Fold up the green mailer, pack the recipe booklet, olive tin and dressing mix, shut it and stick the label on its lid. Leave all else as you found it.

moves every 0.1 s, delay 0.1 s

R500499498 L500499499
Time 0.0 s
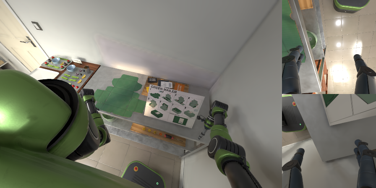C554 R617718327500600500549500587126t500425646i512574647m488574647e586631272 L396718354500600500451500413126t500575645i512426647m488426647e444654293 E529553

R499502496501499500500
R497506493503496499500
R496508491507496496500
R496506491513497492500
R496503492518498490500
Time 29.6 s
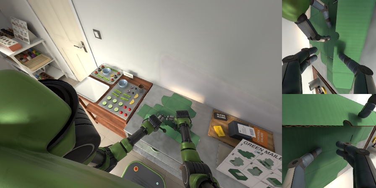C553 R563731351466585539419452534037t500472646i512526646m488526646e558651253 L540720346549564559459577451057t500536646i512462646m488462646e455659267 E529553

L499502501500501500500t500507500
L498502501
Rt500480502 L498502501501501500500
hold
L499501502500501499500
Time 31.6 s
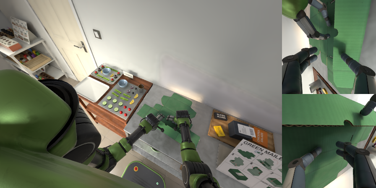C553 R563731351466585539419452534036t500473646i512526646m488526646e558651253 L538720347552564557457577453060t500540646i512462646m488462646e454659266 E529553

L498501502500502500500
hold
L499501502
L499501502501501500500
hold
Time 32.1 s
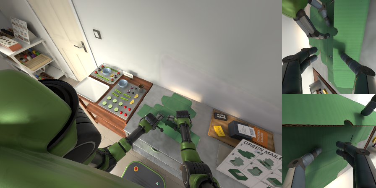C553 R563731351466585539419452534036t500473646i512526646m488526646e558651253 L537720347553564555456577454059t500539645i512462646m488462646e454659265 E529553

L498501502501501499500
hold
hold
L500501501
hold
hold
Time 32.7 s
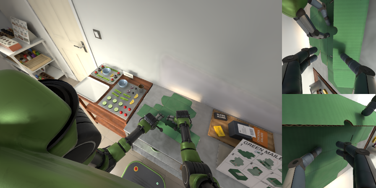C553 R563731351466585539419452534036t500473646i512526646m488526646e558651253 L537720347554563555456577455059t500538645i512462646m488462646e454659265 E529553

L500501501
L499501501500501500500
L499501502t500501500
hold
L499501502501501500500
hold
L498501502501501500500t500501501
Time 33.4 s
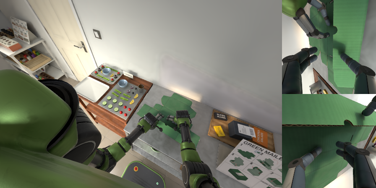C553 R563731351466585539419452534036t500473646i512526646m488526646e558651253 L536720348555563555455577455059t500539645i512462646m488462646e453659265 E529553

Rt500481502 Lt500502501
L498500502500501500500
hold
L499501501501502499500
L499501501
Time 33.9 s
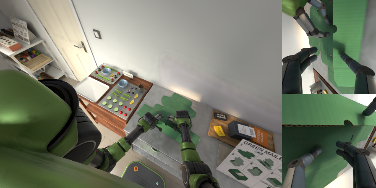C553 R563731351466585539419452534036t500473645i512526646m488526646e558651253 L536720348555564554455577456060t500539646i512462646m488462646e453659265 E529553

Rt500482503 L498501501t500501500
L498501502500501500500
hold
L499500502500501500500
hold
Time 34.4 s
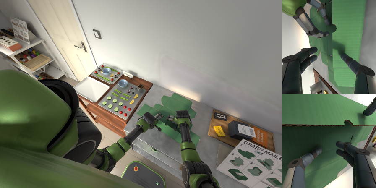C553 R563731351466585539419452534036t500473645i512526646m488526646e558651253 L535720348556563553454577456060t500539646i512462646m488462646e453659264 E529553

L499500502501501500500
hold
L498501502501501500500
Lt500500499
hold
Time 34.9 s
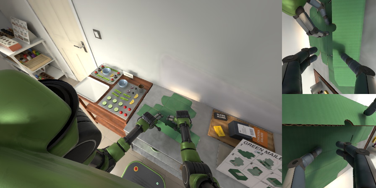C553 R563731351466585539419452534036t500473645i512526646m488526646e558651253 L535720348557563553454578457060t500540646i512462646m488462646e453659264 E529553

L499501501500501499500
L499500502500502499500
L498500502
L498500502501501500500
Rt500481504 L499500502501501500500t500500501
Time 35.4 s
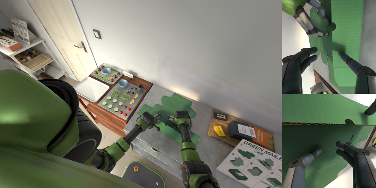C553 R563731351466585539419452534036t500473645i512526646m488526646e558651253 L534720348558563552453578458060t500539645i512462646m488462646e453659264 E529553

L499501501
L499501502
L499501502501501500500
L499501502
L499501502500501500500
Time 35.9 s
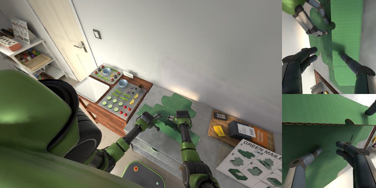C553 R563731351466585539419452534036t500473646i512526646m488526646e558651253 L534720349559563551453578459060t500539645i512462646m488462646e453659264 E529553

Rt500481502 L499501502500501500500
L499501502
L499500502501502499500
L498500502
hold
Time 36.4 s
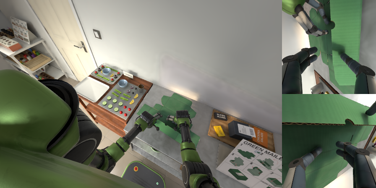C553 R563731351466585539419452534036t500473646i512526646m488526646e558651253 L533720349560563550452578460060t500539645i512462646m488462646e453659264 E529553

L498501502500501500500t500501500
L499501502
Rt500481502 L499501502500501500500
L499501502
hold
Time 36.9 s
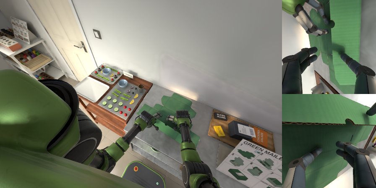C553 R563731351466585539419452534036t500473646i512526646m488526646e558651253 L532720349560563549452578460060t500539645i512462646m488462646e453659264 E529553

L499501502501501500500t500501501
L499501502
L498501502
L498501502500501500500
hold
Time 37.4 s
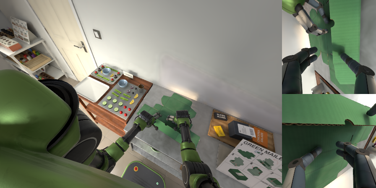C553 R563731351466585539419452534036t500473645i512526646m488526646e558651253 L532720350561563549451578461060t500539646i512462646m488462646e453659263 E529553

L499501501500502500500
hold
hold
Lt500501499
hold
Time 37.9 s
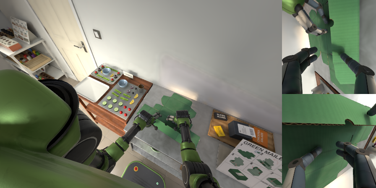C553 R563731351466585539419452534036t500473645i512526646m488526646e558651253 L532720350561563548451578461060t500539646i512462646m488462646e453659263 E529553

Lt500502499
hold
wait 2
L499501502
Lt500501501
L498501502501501499500
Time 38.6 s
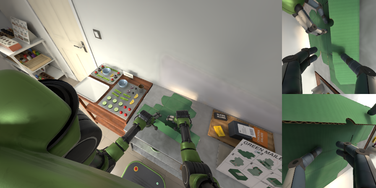C553 R563731351466585539419452534036t500473645i512526646m488526646e558651253 L531720350561563548451578461060t500539645i512462646m488462646e453659263 E529553

hold
L499501502
L499501502500501500500
L499501502
L497498498500504500500
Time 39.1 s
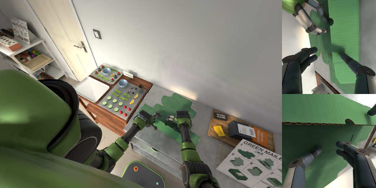C553 R563731351466585539419452534036t500473645i512526646m488526646e558651253 L531720350562562548451578462060t500539646i512462646m488462646e453659263 E529553

L494494492501508499500
L489490485502514498500
L484488478502519498500
L481491473502522498500
L478495470501523497500
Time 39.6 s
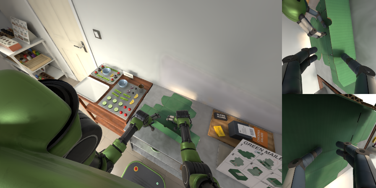C553 R563731351466585539419452534036t500473645i512526646m488526646e558651253 L527717345570561538446579471061t500540646i512462646m488462646e450658257 E529553

L472503476501522497500t500499500
L465510486501520496500
L458517498501518495500
L453522507501517494500
L461519509501513495500
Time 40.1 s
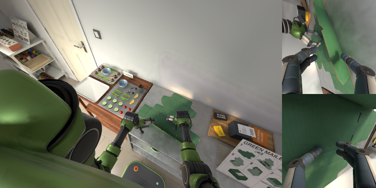C553 R563731351466585539419452534036t500473645i512526646m488526646e558651253 L514719337581556516445583489060t500540646i512462646m488462646e452657251 E529553

L476511507
L491504503501503499500
L498501500
hold
hold
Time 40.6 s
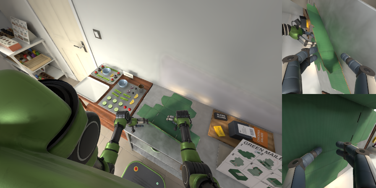C553 R563731351466585539419452534036t500473645i512526646m488526646e558651253 L506723339585553509448585495060t500540646i512462646m488462646e455657253 E529553

L514497498499493502500
L528494496499486504500
L539491494498481506500
L541491493498479506500
L539491493498478506500
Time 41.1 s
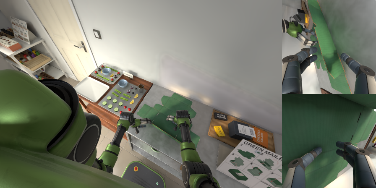C553 R563731351466585539419452534036t500473645i512526646m488526646e558651253 L515721338580557520445582486060t500540646i512462646m488462646e450657251 E529553

L536492492498477505500
L532493491498476503500
L528494490498476502500
L525494489498475502500
L525494492499476502500
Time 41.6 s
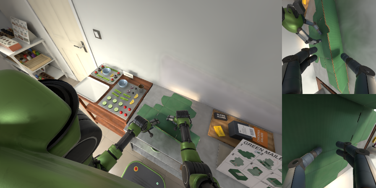C553 R563731351466585539419452534036t500473645i512526646m488526646e558651253 L529718335565563543448578465060t500540646i512462646m488462646e444657255 E529553

L527492503499483501500
L528491518
L526494531499497500500
L523500537
L517508536t500498499
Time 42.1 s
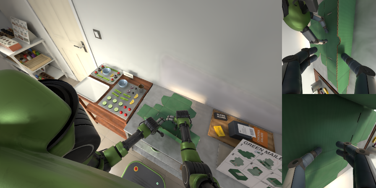C553 R563731351466585539419452534036t500473645i512526646m488526646e558651253 L539716340555564554454577455062t500541646i512462646m488462646e452659264 E529553

L512514531t500497499
L506513521t500496499
L503510512t500497500
L501506509
L501505508502501499500
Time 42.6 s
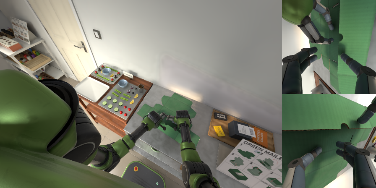C553 R563731351466585540419452534036t500473645i512526646m488526646e558651254 L543719349554565553454576454059t500539644i512462646m488462646e459659270 E529553

Lt500499501
L500504508t500500502
L500504507502502499500
L500504507
Lt500501502
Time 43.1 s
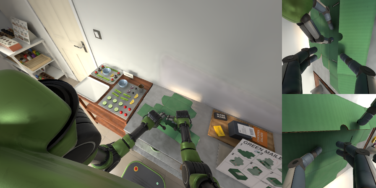C553 R563731351466585540419452533036t500473645i512526646m488526646e559651254 L542719350555566551453576454058t500537645i512462646m488462646e459659271 E529553

L500504507503501499500t500502502
L500504507
L500504507503501499500t500503501
L500504507
L500504507502502499500t500504501
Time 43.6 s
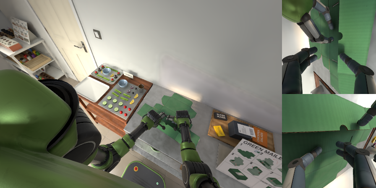C553 R563731351466585540419452533036t500473645i512526646m488526646e559651254 L542719350556565551453576455058t500537646i512462646m488462646e459659271 E529553

L499505507
Lt500504501
L499505506t500505501
L499505506503501500500
L499505506503502500500
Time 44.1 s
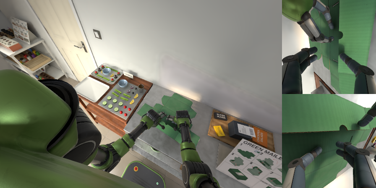C553 R563731351466585540419452533036t500473645i512526646m488526646e558651254 L542719351557565551453576455058t500537646i512462646m488462646e458659271 E529553

Rt500481503 L499505506
Lt500506500
L499505506502501499500
Lt500507500
L498505505t500507501
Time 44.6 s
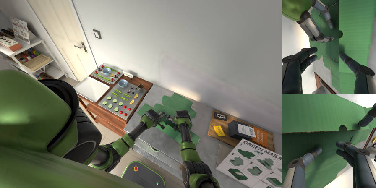C553 R563731351466585540419452534036t500473645i512526646m488526646e558651254 L541719351557565550452576457058t500538645i512462646m488462646e458659270 E529553

L498505505502502500500
Lt500507501
L498505505
L498505505
L498505505501501499500t500508501
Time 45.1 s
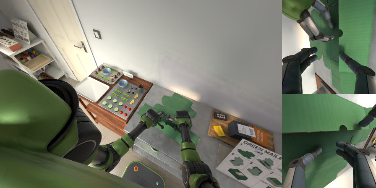C553 R563731351466585540419452534036t500473645i512526646m488526646e558651254 L541719352558565550451576458059t500538645i512462646m488462646e458659270 E529553

L498505505
hold
L498505504502502500500
hold
Lt500508501
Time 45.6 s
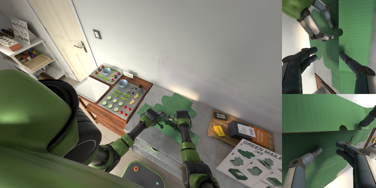C553 R563731351466585540419452534036t500473645i512526646m488526646e558651254 L540719352559564549451576458059t500538645i512462646m488462646e458659270 E529553

hold
Lt500509501
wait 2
L499505504
hold
L498506504
L498506504501501499500t500509501
hold
L498506504
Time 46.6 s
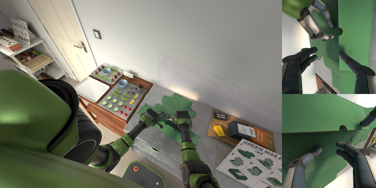C553 R563731351466585540419452534036t500473645i512526646m488526646e558651254 L540719352560564548451577459060t500539645i512462646m488462646e458659270 E529553

L497506504502502500500
L497506505
hold
Rt500480502
L498505504
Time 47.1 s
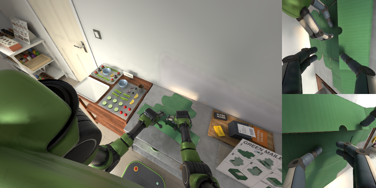C553 R563731351466585540419452534036t500473646i512526646m488526646e558651254 L539719353560564548450577460060t500539646i512462646m488462646e458659270 E529553

L498505504502501499500t500508501
Rt500480503 L498505505502502499500
L498506504
L498506504
L498506504501501500500
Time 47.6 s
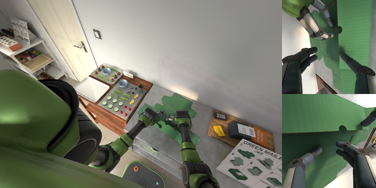C553 R563731351466585540419452534036t500473645i512526646m488526646e558651254 L539719353561564547450577460060t500540646i512462646m488462646e458659270 E529553

L498506505
L498505505501502500500
hold
L498505505
L498505504502501500500
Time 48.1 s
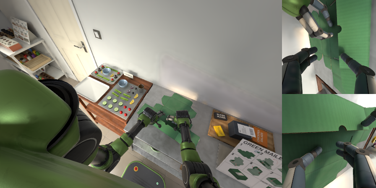C553 R563731351466585540419452534036t500473646i512526646m488526646e558651254 L539719353562564546449577461060t500540646i512462646m488462646e458659270 E529553

L498505504
L498505504t500507500
L498505504502501499500
L498505504502502499500
L498505504
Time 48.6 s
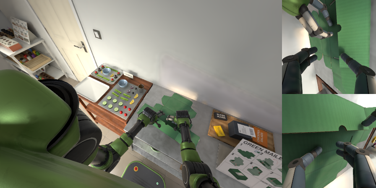C553 R563731351466585540419452534036t500473646i512526646m488526646e558651254 L538719354562564546449577461060t500540645i512462646m488462646e458659270 E529553

hold
L498505504t500506501
L498505504501501500500
hold
L498505504501502500500
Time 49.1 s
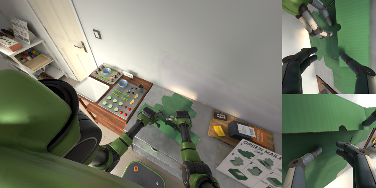C553 R563731351466585540419452534036t500473646i512526646m488526646e558651254 L537719354563564545449577462060t500539645i512462646m488462646e458659270 E529553

hold
L498504505
L499504505502501499500
L499504505
L499504504
